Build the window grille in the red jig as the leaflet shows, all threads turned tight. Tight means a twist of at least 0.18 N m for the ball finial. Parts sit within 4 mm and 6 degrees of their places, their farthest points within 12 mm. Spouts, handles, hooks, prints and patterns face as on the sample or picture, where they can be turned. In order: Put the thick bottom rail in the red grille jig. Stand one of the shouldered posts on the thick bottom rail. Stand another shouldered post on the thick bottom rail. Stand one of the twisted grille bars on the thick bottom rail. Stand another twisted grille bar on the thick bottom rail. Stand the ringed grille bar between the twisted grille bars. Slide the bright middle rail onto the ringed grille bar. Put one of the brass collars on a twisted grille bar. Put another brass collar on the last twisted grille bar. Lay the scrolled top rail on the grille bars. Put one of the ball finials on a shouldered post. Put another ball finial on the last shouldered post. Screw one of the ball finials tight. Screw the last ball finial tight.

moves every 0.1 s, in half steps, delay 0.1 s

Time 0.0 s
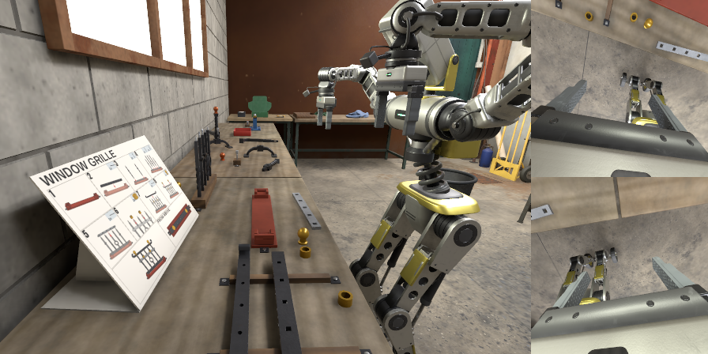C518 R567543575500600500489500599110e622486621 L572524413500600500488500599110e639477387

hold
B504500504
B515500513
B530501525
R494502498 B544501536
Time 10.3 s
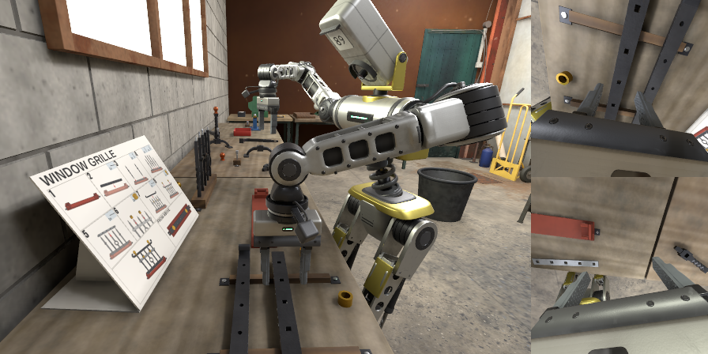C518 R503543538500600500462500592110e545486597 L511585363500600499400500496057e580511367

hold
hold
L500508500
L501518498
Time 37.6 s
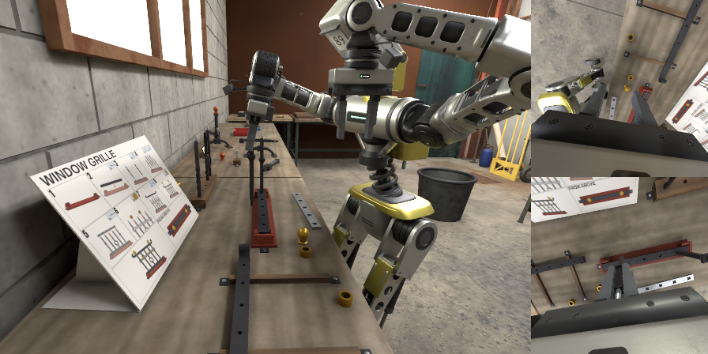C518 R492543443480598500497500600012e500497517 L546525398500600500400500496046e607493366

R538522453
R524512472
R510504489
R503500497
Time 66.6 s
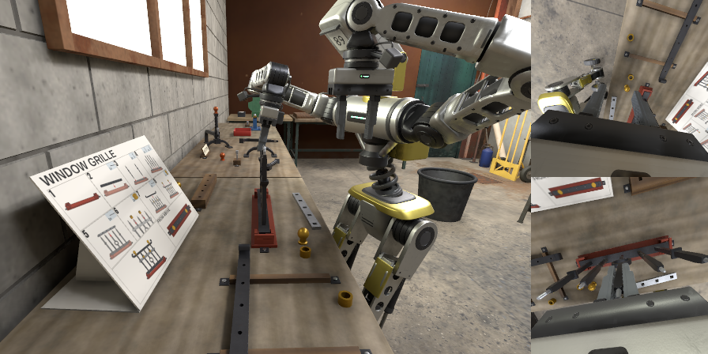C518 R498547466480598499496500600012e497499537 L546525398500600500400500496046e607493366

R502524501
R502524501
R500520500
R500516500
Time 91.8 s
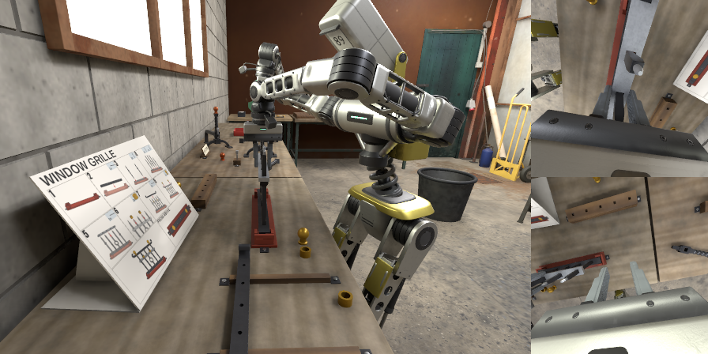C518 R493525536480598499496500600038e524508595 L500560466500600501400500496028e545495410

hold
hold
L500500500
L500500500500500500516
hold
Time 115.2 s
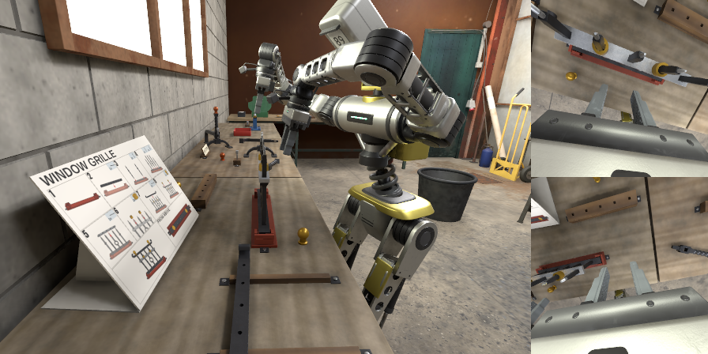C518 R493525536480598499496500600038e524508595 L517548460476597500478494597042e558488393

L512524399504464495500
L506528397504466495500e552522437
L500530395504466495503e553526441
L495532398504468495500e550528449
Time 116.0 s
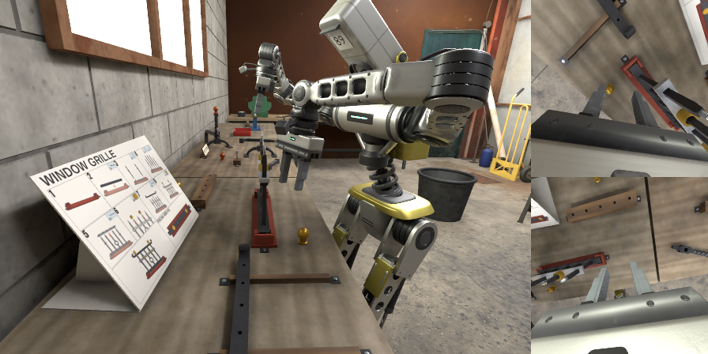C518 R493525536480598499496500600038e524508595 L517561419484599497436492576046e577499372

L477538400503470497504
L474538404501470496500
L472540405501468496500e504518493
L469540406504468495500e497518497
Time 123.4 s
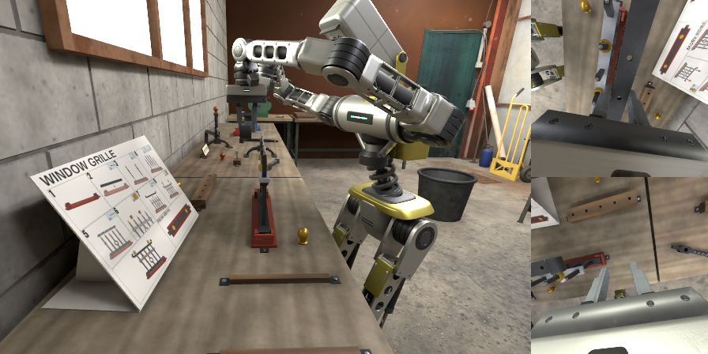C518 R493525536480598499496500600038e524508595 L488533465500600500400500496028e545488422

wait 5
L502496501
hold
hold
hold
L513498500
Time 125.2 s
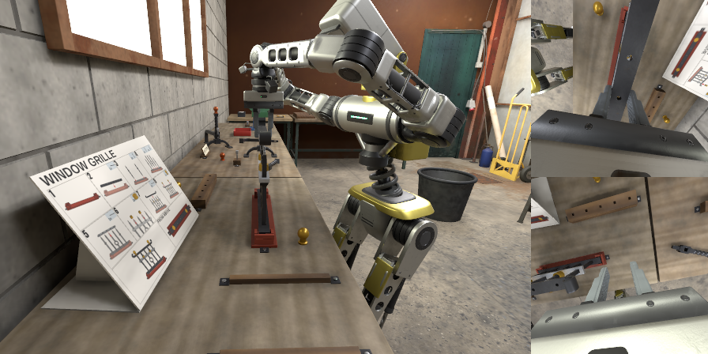C518 R493525536480598499496500600038e524508595 L500538466500600500400500496028e549486413

L500516500
L501510498
hold
hold
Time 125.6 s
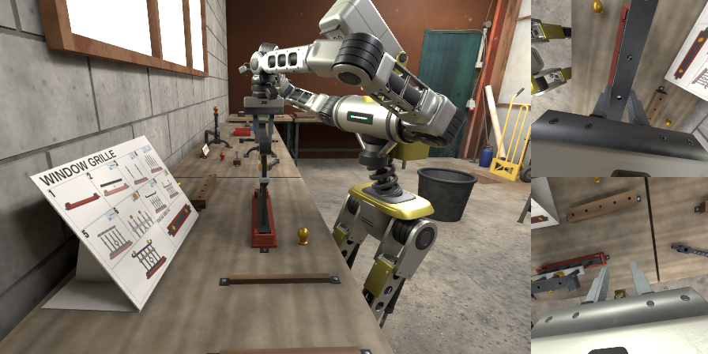C518 R493525536480598499496500600038e524508595 L500541465500600500400500496028e548487412

L501496503
L501494503
L500486500
L500476500
L500466500
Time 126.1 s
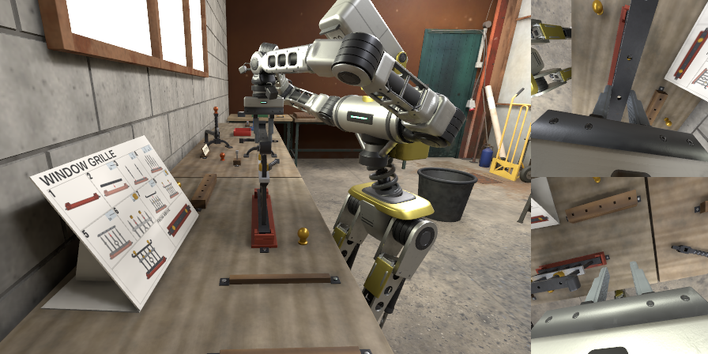C518 R493525536480598499496500600038e524508595 L500540466500600499400500496028e548487412

L497462501
L484470499
L471482499
L460490500
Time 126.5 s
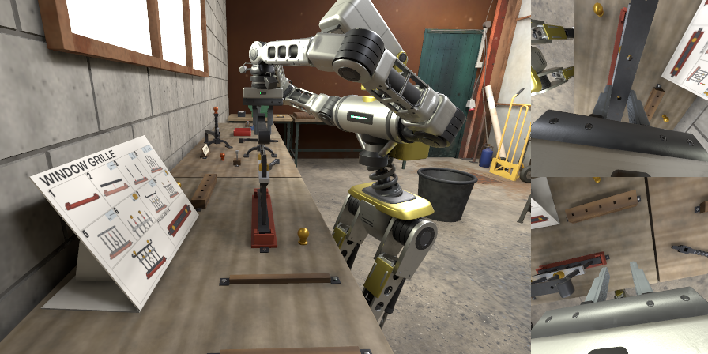C518 R493525536480598499496500600038e524508595 L499534465500600500400500496028e549485414

L456492499
L463492498
L475494498
L487496500
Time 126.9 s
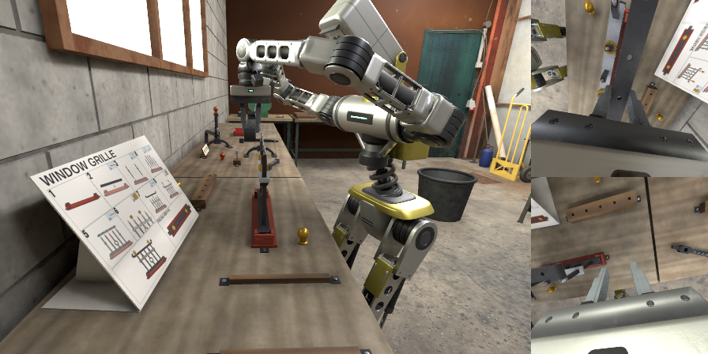C518 R493525536480598499496500600038e524508595 L489533465500600500400500496028e545488421

L496496499
hold
hold
hold
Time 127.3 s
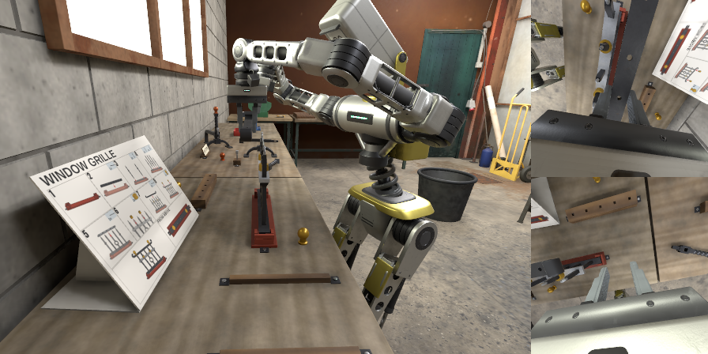C518 R493525536480598499496500600038e524508595 L488533465500600500400500496028e545488422

L501502490
L500510473
L501520446e510502455
L502526423e515504440
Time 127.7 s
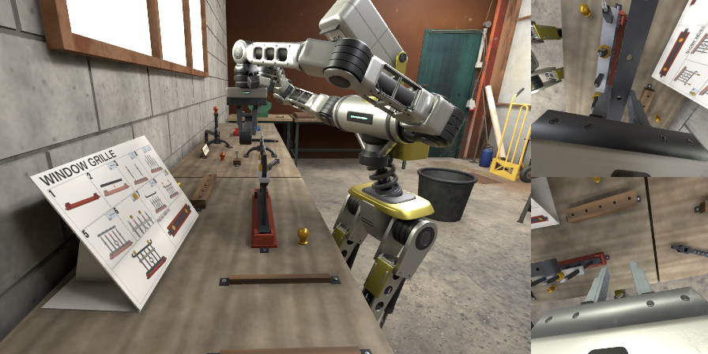C518 R493525536480598499496500600038e524508595 L488535461500600500400500496028e545489419

L503522404e521508429
L502514396e525510428
L501510391e528510433
L503514392e528512438
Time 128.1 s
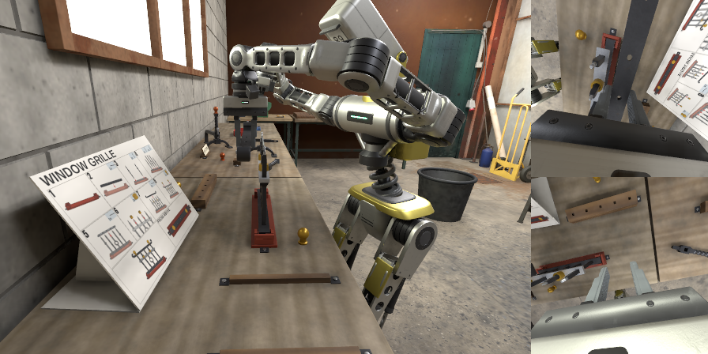C518 R493525536480598499496500600038e524508595 L489540437500600500400500496028e551491401

L502526396e527518443
L503542400e525526447
L503554406e522530452
L503562413e520534456
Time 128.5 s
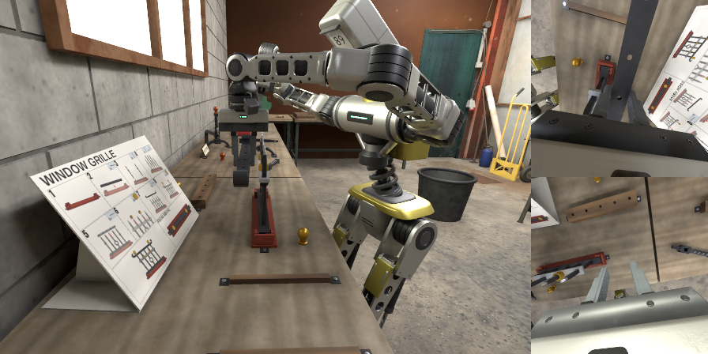C518 R493525536480598499496500600038e524508595 L489550416500600500400500496028e556497390

L504566417e517536461
L502572421e515538467
L502574423e513538473
L504576423
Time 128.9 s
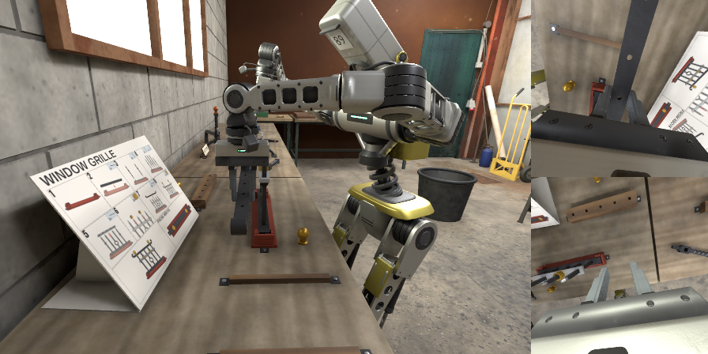C518 R493525536480598499496500600038e524507595 L490564400500600500400500496028e559503384

L502576427
L502576429
L502574434
L502566442
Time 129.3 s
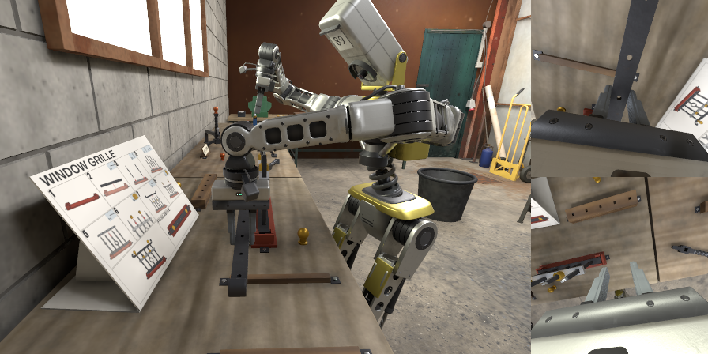C518 R493525536480598499496500600038e524508595 L490581385500600500400500496028e561512379

L503548459
L502528475
L500520487
L501520496
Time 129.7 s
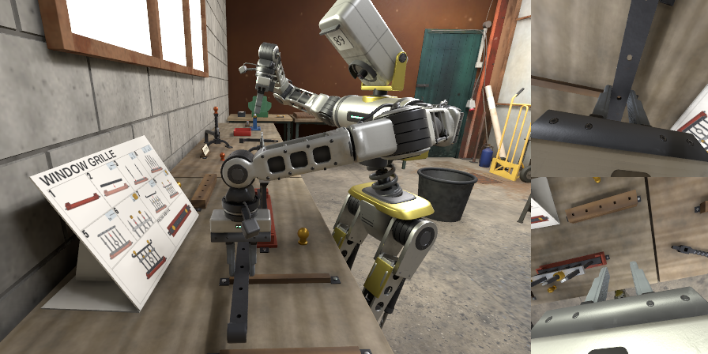C518 R493525536480598499496500600038e524508595 L490592376500600500400500496028e561519378

L502528501
L499530502
L499528502
L499518502
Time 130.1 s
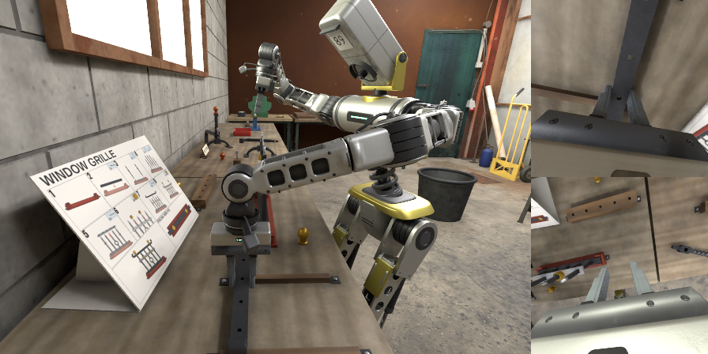C518 R493525536480598499496500600038e524508595 L491599376500600500400500496028e560523379

L500508500
hold
hold
hold
L501500503502500501526
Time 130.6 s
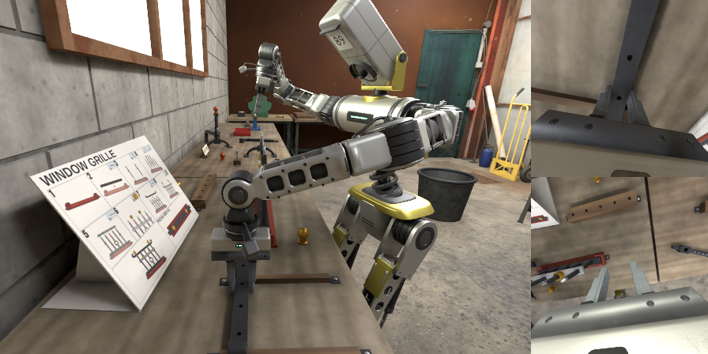C518 R493525536480598499496500600038e524508595 L490601376500600499400500496028e559525380

hold
hold
hold
hold
hold
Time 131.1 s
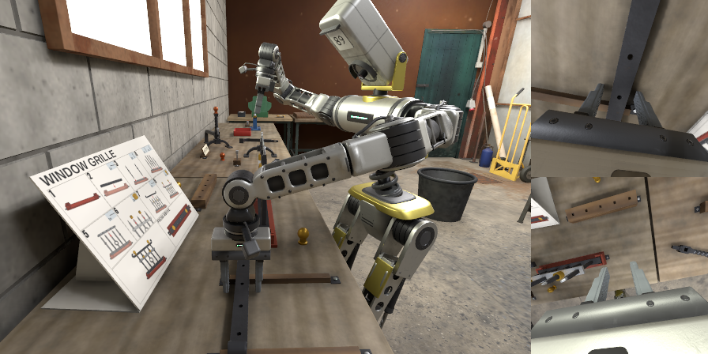C518 R493525536480598499496500600038e524508595 L490601377500600500400500496054e560525379

L501500498500500500460
L501500498500500500460
L500500500500500500460
hold
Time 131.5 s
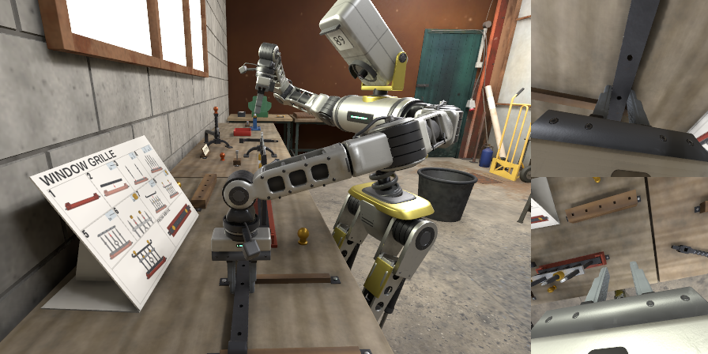C518 R493525536480598499496500600038e524508595 L491601376500600500400500496028e560525379

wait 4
L499500502
hold
hold
L499488502
L499472504
L498444512
L498424527
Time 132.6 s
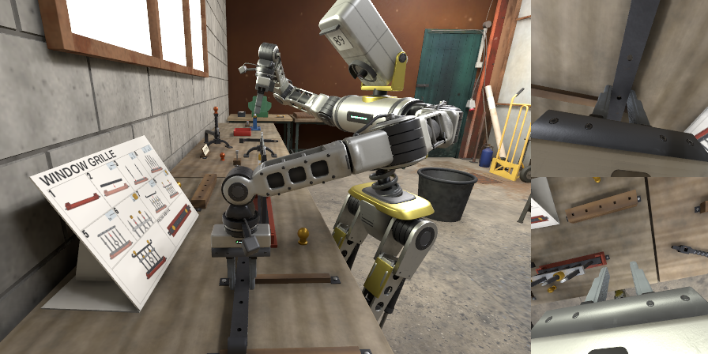C518 R493525536480598499496500600038e524508595 L490598377500600500400500496028e560524379

L498408546e502444501
L498404558
L499408567
L500414571
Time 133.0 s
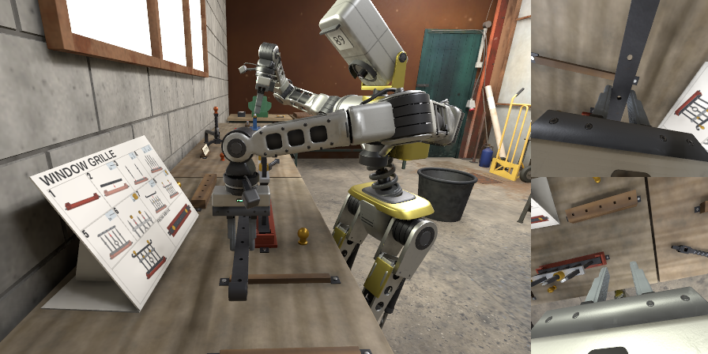C518 R493525536480598499496500600038e524507595 L490579387500600500400500496028e561513379

L499416575
L498418577
L500422580
L499424582
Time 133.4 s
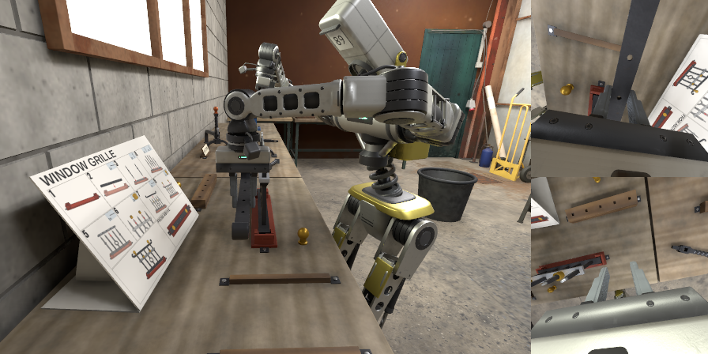C518 R493525536480598499496500600038e524508595 L490563403500600500400500496028e560504382

L498428585
L497432587e479460546
L498436590e480462548
L498438590e479466552
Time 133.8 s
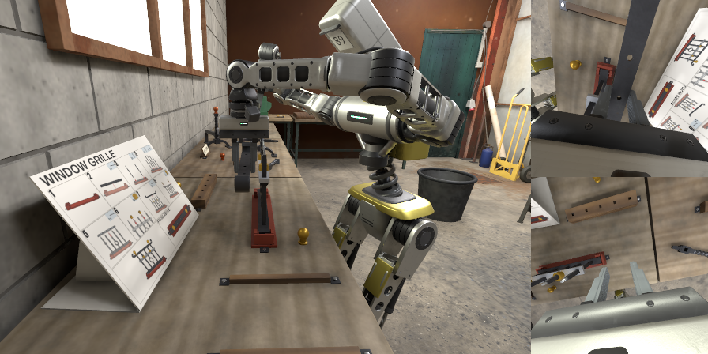C518 R493525536480598499496500600038e524508595 L489547424500600500400500496028e555494393

L499444594e477472558
L498448598e478474562
L497456600e476478568
L497462600e477482572
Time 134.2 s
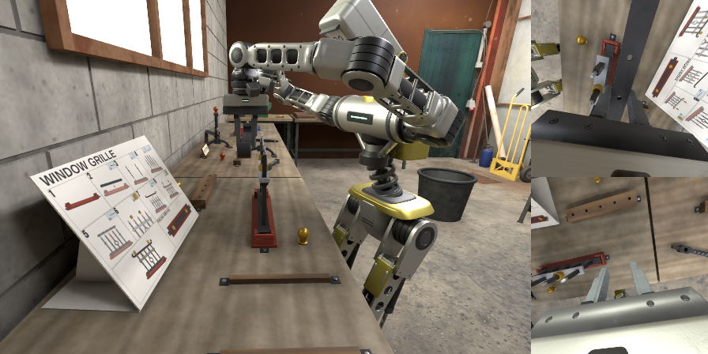C518 R493525536480598499496500600038e524507595 L489536444500600500400500496028e550489406

L498474598e479490571
L498482590e482494568
L498490565e488498551
L498496537e494498532
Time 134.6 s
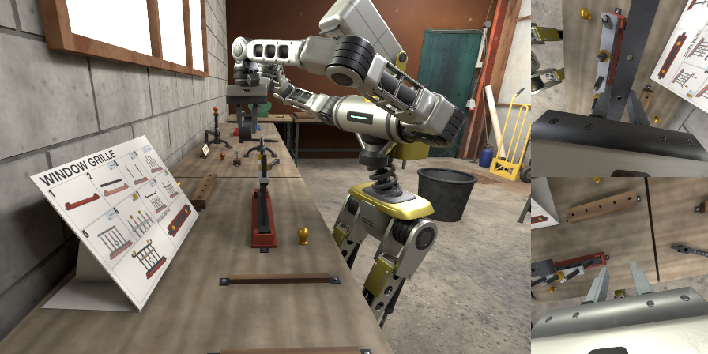C518 R493525536480598499496500600038e524508595 L488533463500600500400500496028e546488420

L499496516
L501496504
hold
hold
hold
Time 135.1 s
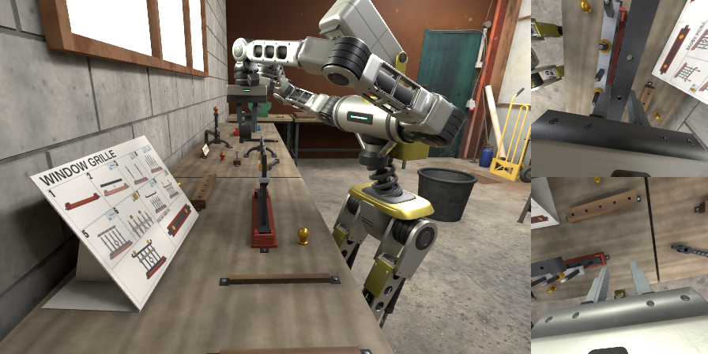C518 R493525536480598499496500600038e524508595 L488533465500600500400500496028e545488422

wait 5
L503496499
hold
hold
hold
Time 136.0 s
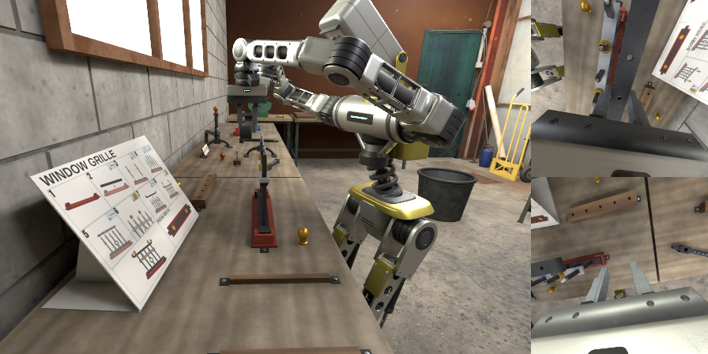C518 R493525536480598499496500600038e524508595 L488533465500600500400500496028e546488422

L512496502
L525498502
L537500502
L544502501
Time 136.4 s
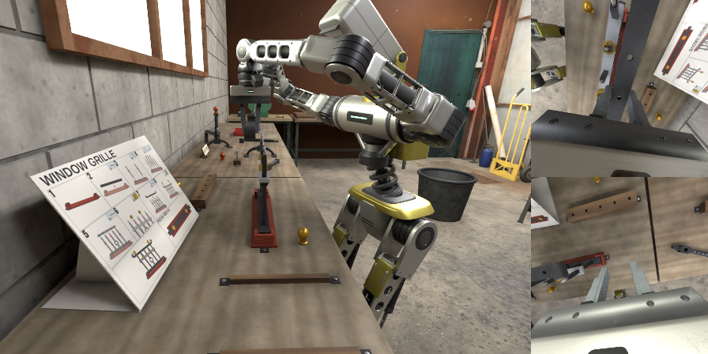C518 R493525536480598499496500600038e524508595 L493534465500600500400500496028e547486418

L542506501
L534510500
L519514500
L508516501
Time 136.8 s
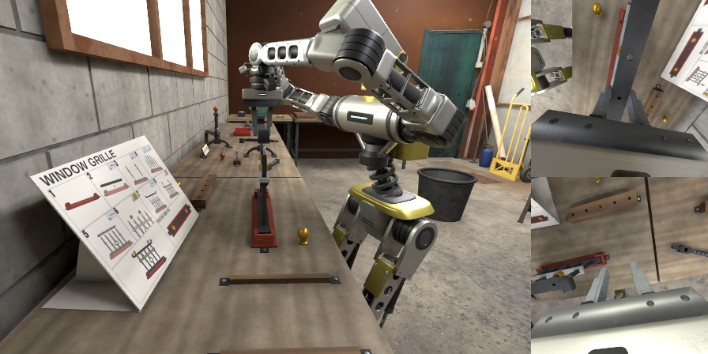C518 R493525536480598499496500600038e524508595 L500536465500600500400500496028e549485413

L502510501
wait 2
L500496500
L499500502
L499508502
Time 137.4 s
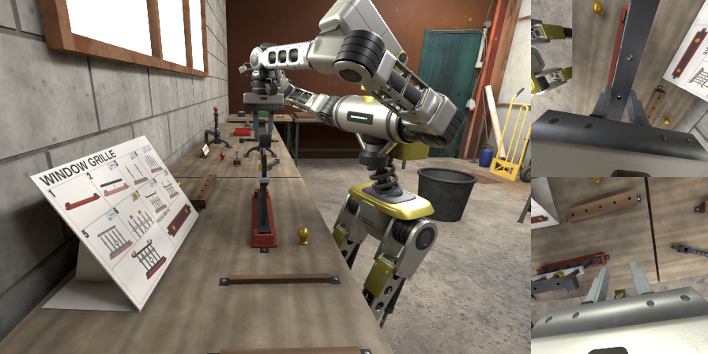C518 R493525536480598499496500600038e524508595 L500538465500600500400500496028e549486412

L502514501
hold
hold
L500496500
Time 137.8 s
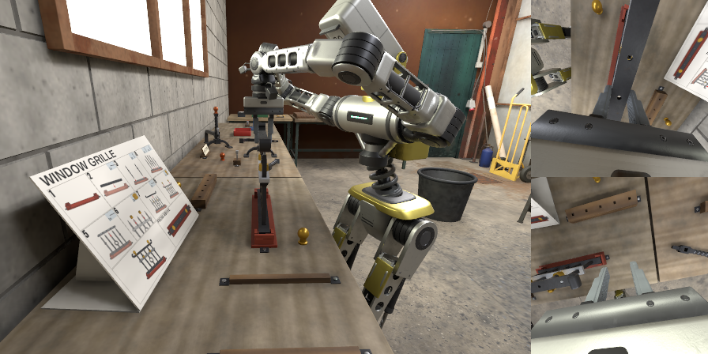C518 R493525536480598499496500600038e524508595 L500541465500600500400500496028e548487412

hold
L500498500
L500504500
L502510501
L502512501
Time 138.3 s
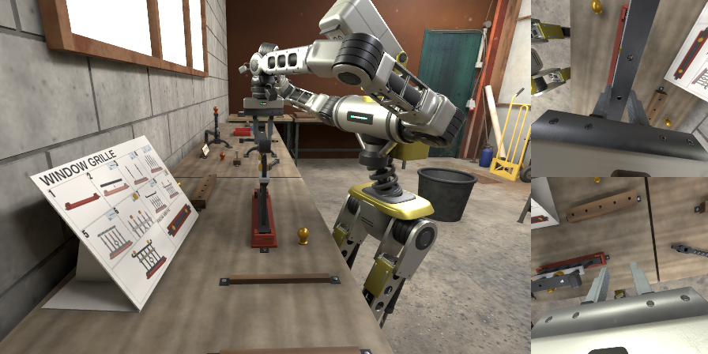C518 R493525536480598499496500600038e524508595 L500543465500600500400500496028e548488412

L500512500
L500506500
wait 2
L500498500
L500500500500500500516
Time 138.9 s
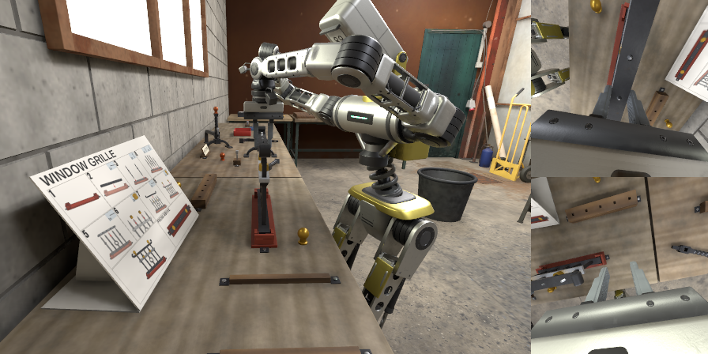C518 R493525536480598499496500600038e524508595 L500544465500600500400500496028e548488412

hold
hold
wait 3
L500488500
L503474499
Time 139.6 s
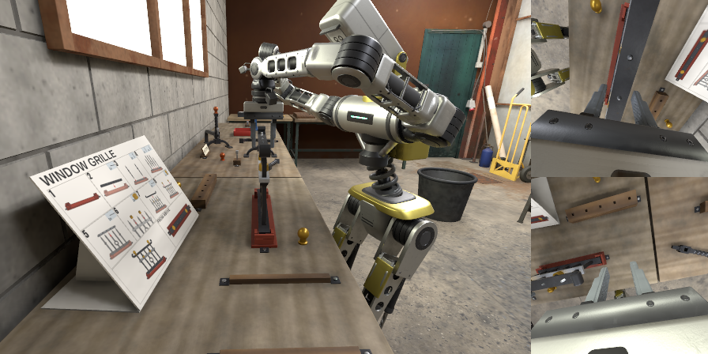C518 R493525536480598499496500600038e524508595 L500544465500600500400500496044e548488412

L511464493500502500500
L524460485500506500500
L545464470500508500500
L567474454500508500503e547476439
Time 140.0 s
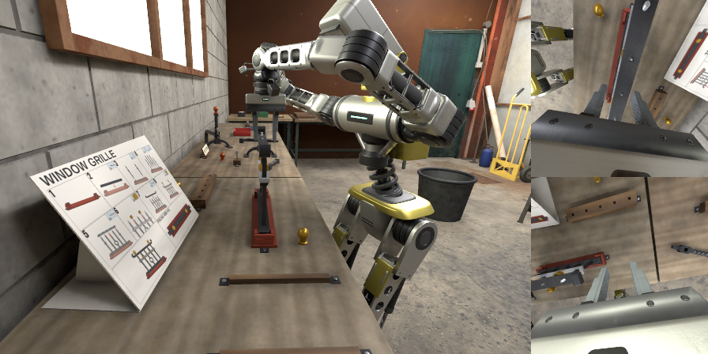C518 R493525536480598499496500600038e524508595 L502537464500600500400500498044e550485410

L578492441500508500500e556484425
L580508435500508500504e557498420
L575530436501506498500e555512421
L567548435501506498504e551522426
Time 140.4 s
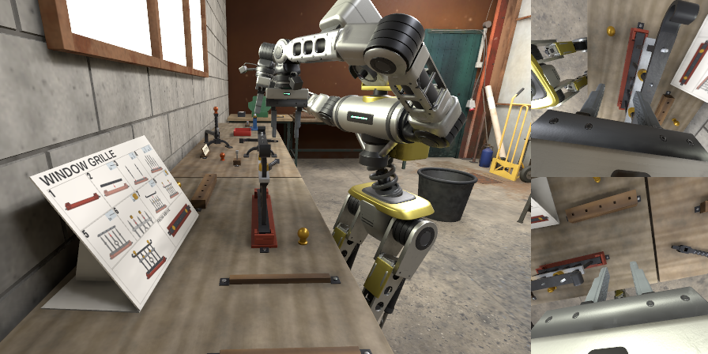C518 R493525536480598499496500600038e524508595 L520536451499600500400499505051e564483391

L554566437499506497500
L540578441499506497500
L525588449501506498500
L512594456500504500500
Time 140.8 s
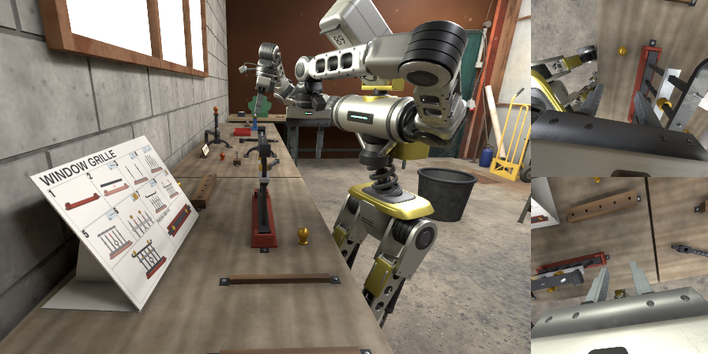C518 R493525536480598499496500600038e524508595 L530550438500600500400500509055e572492378

L502598461500504500500e505546477
L494598467500504500500
L488592473500504500500
L486582479
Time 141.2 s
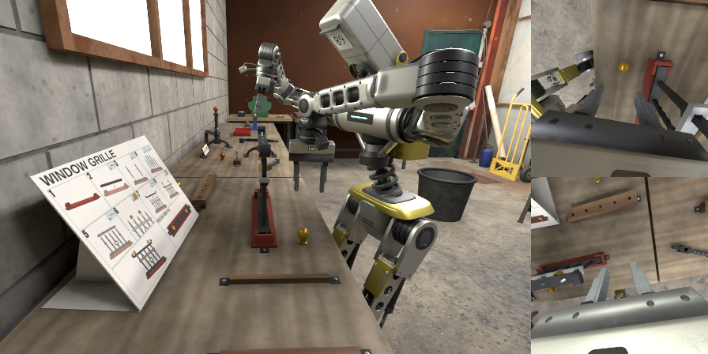C518 R493525536480598499496500600038e524508595 L530569431500600500401500512055e573500374

L488560486
L492536493
L495516496
L498506499500502500500
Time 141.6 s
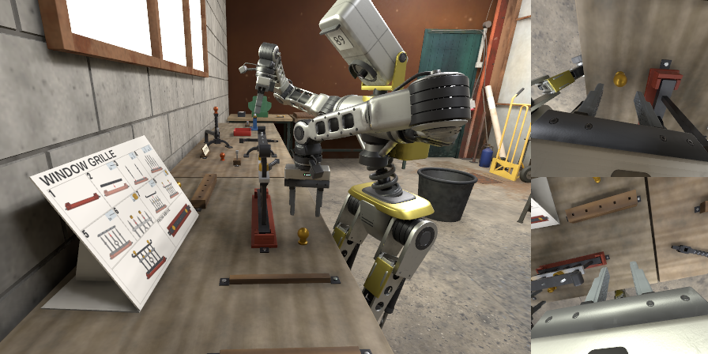C518 R493525536480598499496500600038e524508595 L528583427500600500401500513055e571507373

hold
hold
L500498500
hold
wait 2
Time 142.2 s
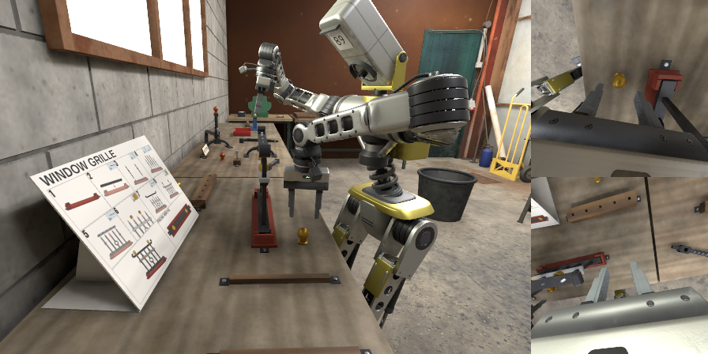C518 R493525536480598499496500600038e524508595 L528583427500600500401500513055e571507373

L500508500
L500520500
L500538500
L500552500e489520503
L501556498e489522503
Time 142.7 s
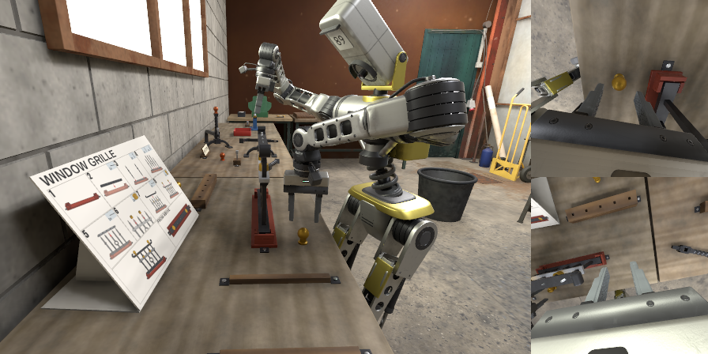C518 R493525536480598499496500600038e524508595 L528589427500600500401500513055e569511373

L501550498e487518506
L500536500e490516505
L500524500
L500512500
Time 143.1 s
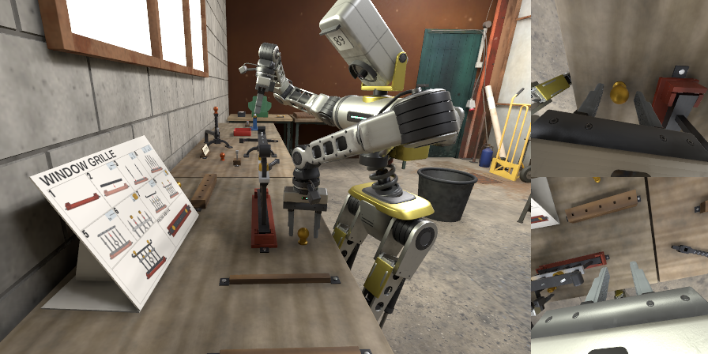C518 R493525536480598499496500600038e524508595 L528598427500600500401500514055e567514374

hold
hold
L500498500500500500460
L500498500500500500460
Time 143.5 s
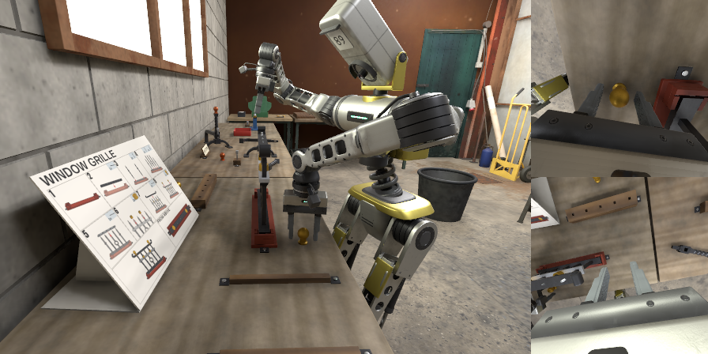C518 R493525536480598499496500600038e524508595 L528599427500600500401500513055e567515374

L500500500500500500460
L500500500500500500490
L500500500500500500490
L500500500500500500490
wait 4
L500488500
L500472500
